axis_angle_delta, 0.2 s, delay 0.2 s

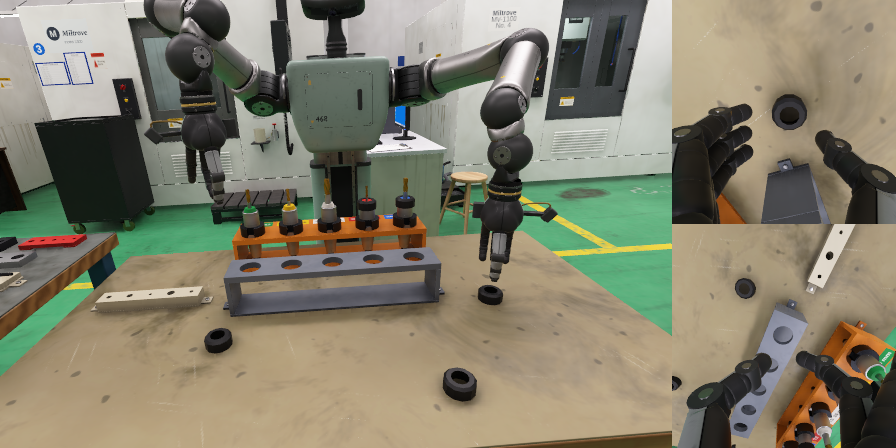R 597 -257 268, 0 1 -100, -87 -49 -1, 23, tips 0 -21 145, 23 103 129, 0 20 147, -23 103 129. L 599 300 83, -1 0 -100, 93 -38 -1, 62, tips 0 41 145, 23 -39 147, 0 -39 147, -23 -39 147. Base. Camera 1265 -28 450, -93 0 -36, 2 100 -5

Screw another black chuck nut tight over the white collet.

right position: 0.0 0.0 0.0; thumb: 0.0 0.0 0.0; index: 0.0 0.0 0.0; middle: 0.0 0.0 0.0; ring: 0.0 0.0 0.0
left position: 0.4 -0.3 -2.4; gripper: 6.2; thumb: 0.0 0.0 0.0; index: 0.0 0.0 0.0; middle: 0.0 0.1 0.0; ring: 0.0 0.0 0.0
base: 0.0 0.0 0.0
